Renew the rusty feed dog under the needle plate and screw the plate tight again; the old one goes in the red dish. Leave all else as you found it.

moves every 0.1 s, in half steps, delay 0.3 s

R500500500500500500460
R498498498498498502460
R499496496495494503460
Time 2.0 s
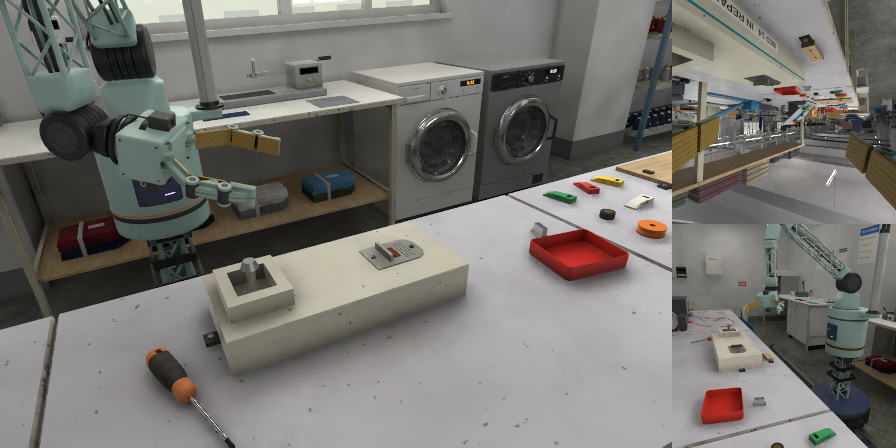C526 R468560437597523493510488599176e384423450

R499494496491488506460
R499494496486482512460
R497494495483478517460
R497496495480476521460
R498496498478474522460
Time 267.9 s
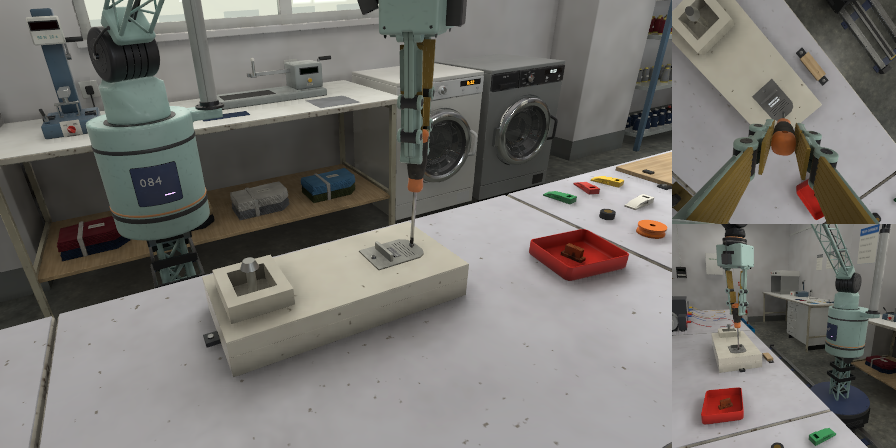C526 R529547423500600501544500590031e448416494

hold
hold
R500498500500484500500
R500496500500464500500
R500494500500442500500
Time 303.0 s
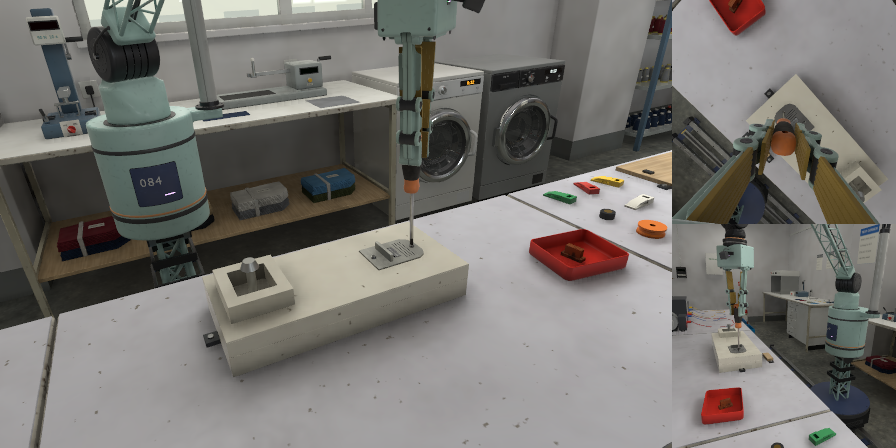C526 R529548423500600500450500413031e448416494

R500502500500584500500
R500502502500584500500
R500502502500584500500
R500502500500582500500
R500502500500582500500
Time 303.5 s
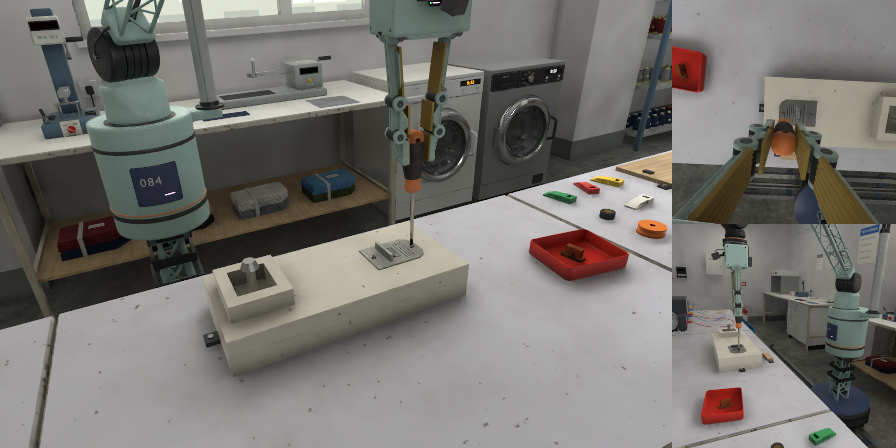C526 R529548423500600500404500473031e448416494

R500502500500584500500
R500502500500584500500
R502502500500584500500
R502502500500584500500
R500502500500582500500
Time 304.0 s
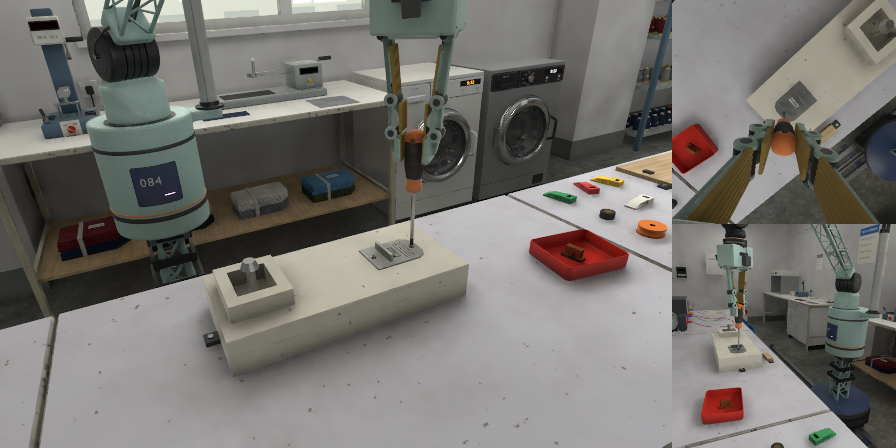C526 R529548423500600500413500549031e448416494

R500502500500584500500
R500502498500584500500
R500502500500584500500
R500502500500584500500
R500502500500584500500
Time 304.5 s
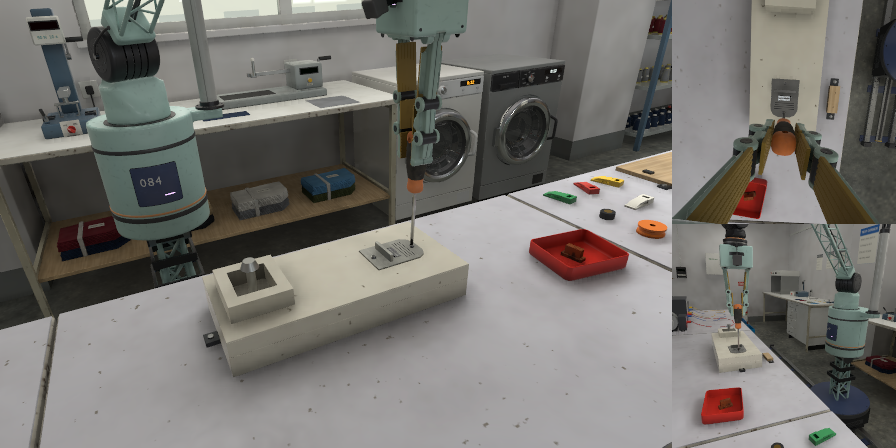C526 R529548423500600500472500596031e448416494

R502502500500564500500
R500502500500530500500
R500502500
R500502500500500500500
hold
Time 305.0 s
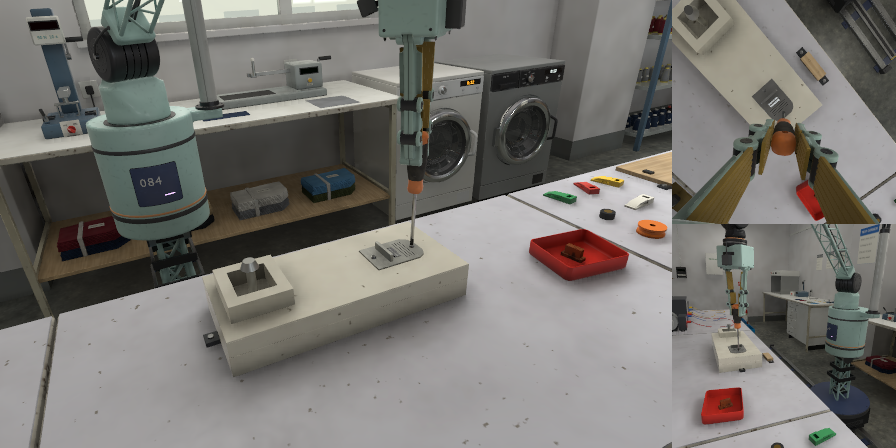C526 R529548423500600500544500590031e448416494

hold
R500498500500484500500
R500496500500466500500
R500494500500444500500
R500496500500426500500
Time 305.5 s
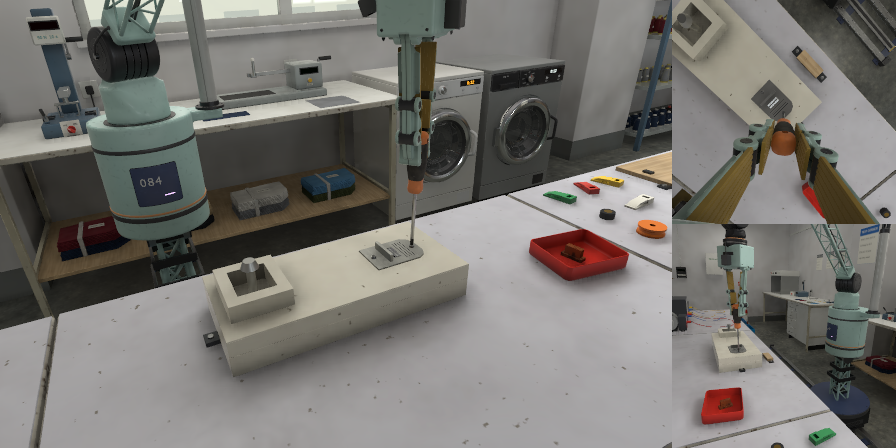C526 R529548423500600500547500588031e448416494

R500498500500420500500
R500500500500420500500
R500500500500420500500
R500500500500418500500
R500500500500418500500
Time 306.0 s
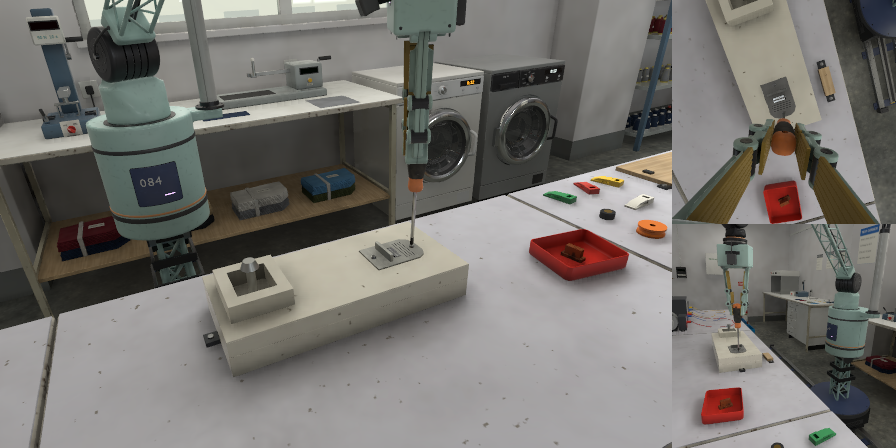C526 R529548423500600500495500600031e448416494

R500498500500420500500
R500498500500420500500
R498500500500418500500
R498500500500418500500
R500500500500420500500
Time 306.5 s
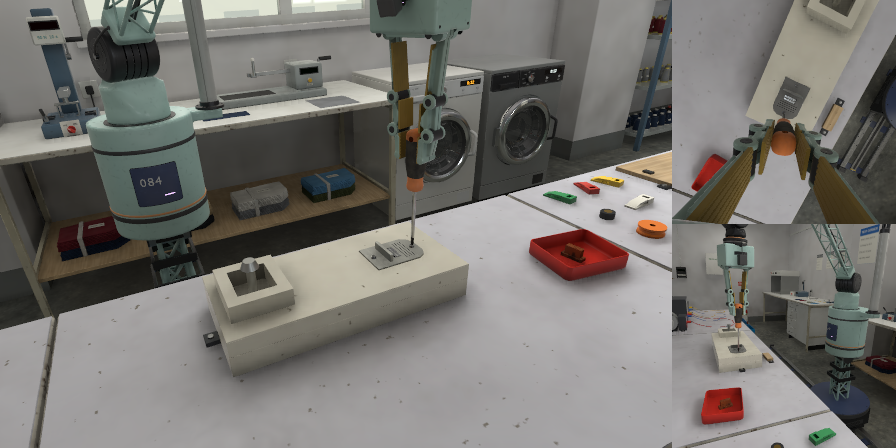C526 R529548423500600500428500569031e448416494

R500498500500420500500
R500500500500418500500
R500500500500418500500
R500500500500420500500
R500500498500420500500
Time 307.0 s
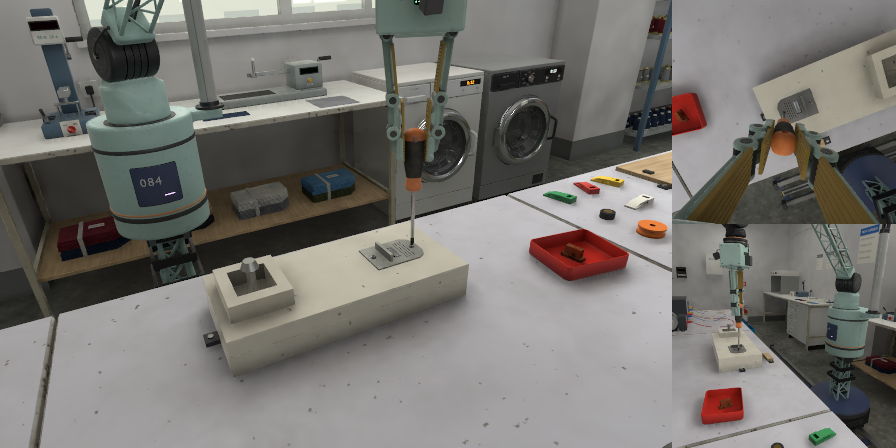C526 R529548423500600500400500500031e447415494

R500498498500420500500
R500500500500418500500
R500500500500418500500
R500500500500420500500
R500498500500420500500
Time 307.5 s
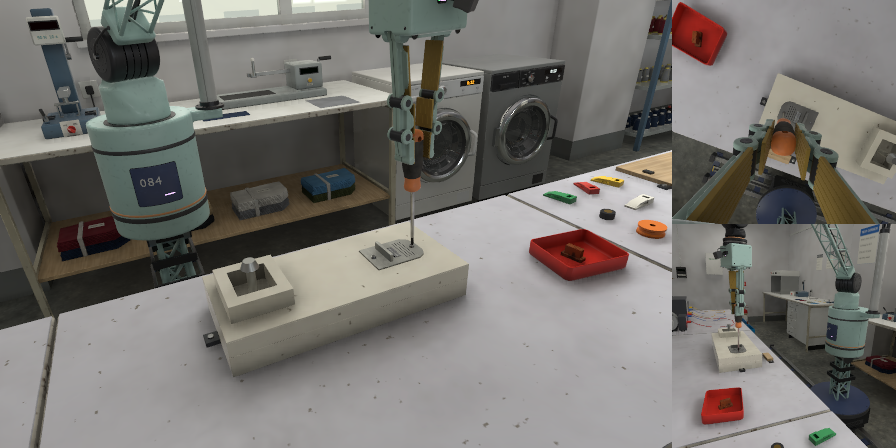C526 R529548423500600500427500431031e447416494

R500498500500418500500
R500500500500418500500
R500500500500420500500
R500500500500420500500
R500502498500418500500
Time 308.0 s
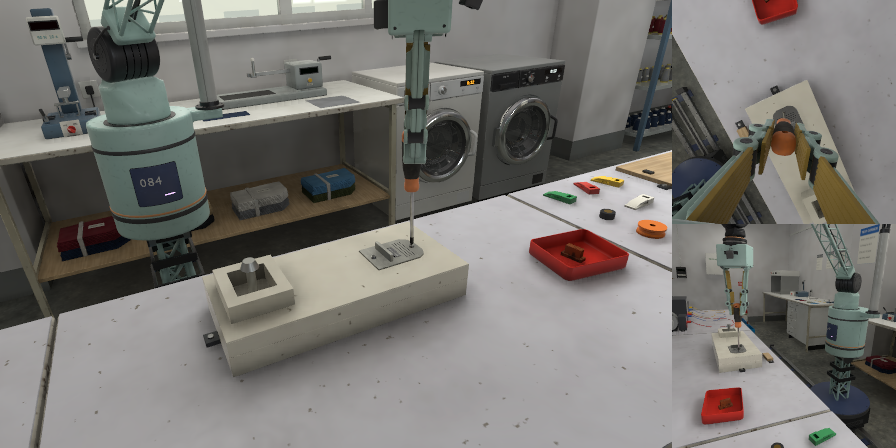C526 R529547423500600500495500400031e447416494

R502504498500418500500
R502504500500420500500
R500504500500420500500
R500504500500420500500
R500504500500436500500
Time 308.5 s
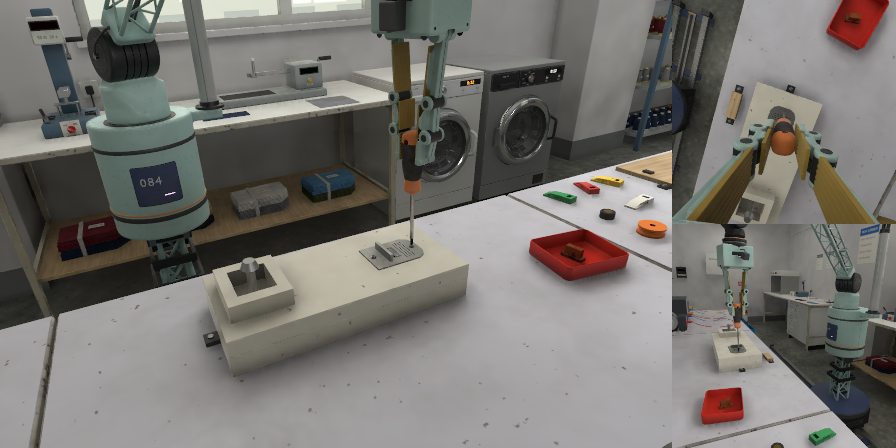C526 R529548422500600501565501424031e448416494

R500502502500468500500
hold
R500502500
hold
R500502500500520500500
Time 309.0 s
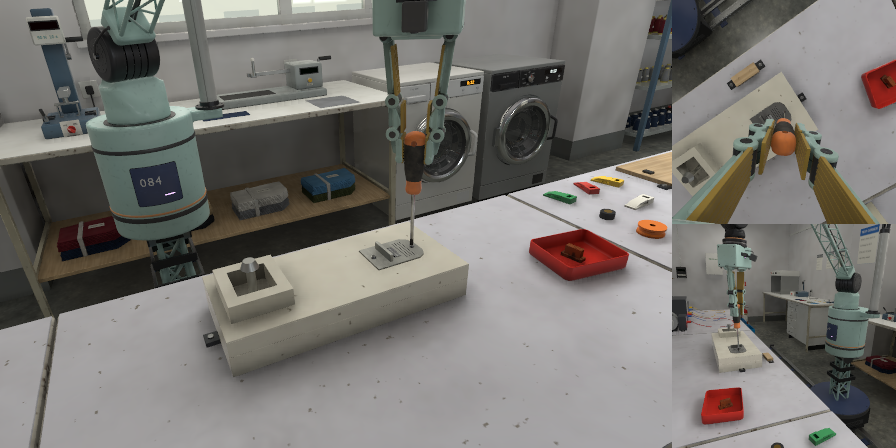C526 R529548423500600500596500473031e448416494

R500502500500552500500
R500502500500574500500
R500502500500582500500
R500502500500584500500
R500502500500582500500
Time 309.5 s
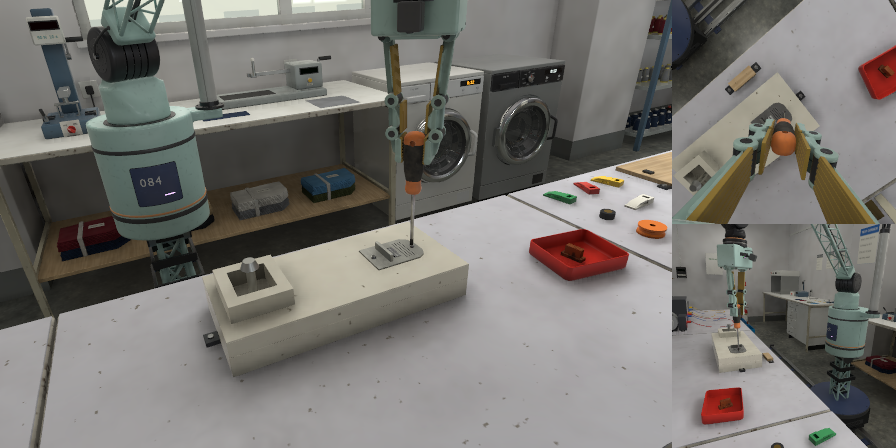C526 R529548423500600500590500457031e448416494

R500502500500582500500
R498502500500582500500
R498502500500582500500
R500502500500582500500
R500502500500582500500
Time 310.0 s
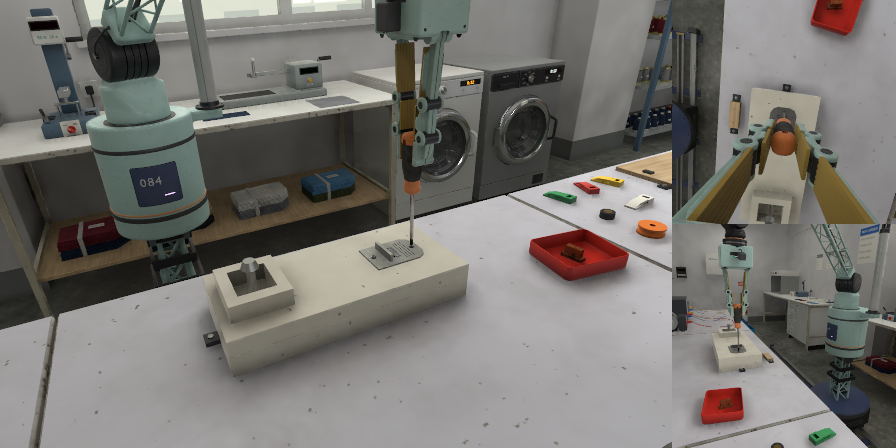C526 R529548423500600500535500406031e448416494

R500502500500582500500
R500502500500582500500
R500502500500582500500
R500502500500582500500
R500502500500582500500
